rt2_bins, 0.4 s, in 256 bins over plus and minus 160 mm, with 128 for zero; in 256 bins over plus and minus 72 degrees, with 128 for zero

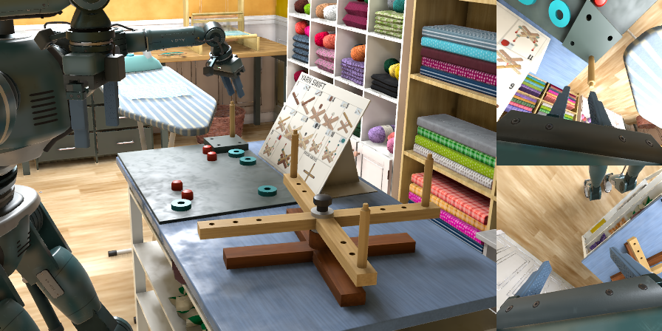R 353 -326 360, 0 0 -100, 0 100 0, 110. L 367 738 183, 25 34 -91, -81 58 0, 35. Base. Camera 744 -1241 634, -16 93 -33, 99 17 0

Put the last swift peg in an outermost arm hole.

0 128 128 128 128 128 128 0 119 144 113 128 128 136 174 128 128 128
